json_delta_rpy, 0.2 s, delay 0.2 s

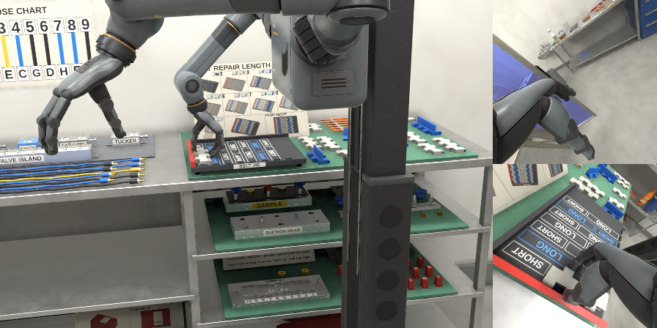R 293 -454 65, 33 -8 -94, -94 1 -34, 42, tips 17 17 124, 26 76 124, 6 75 124, -15 76 121. L 542 404 352, 0 0 -100, -92 -39 0, 96, tips 17 13 122, 29 -106 123, 6 -107 125, -18 -107 121. Base. Camera 412 1363 598, -13 -94 -31, -99 15 -3

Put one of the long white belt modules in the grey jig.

{"right": {"position": {"x": -3.1, "y": 0.1, "z": 8.9}}}
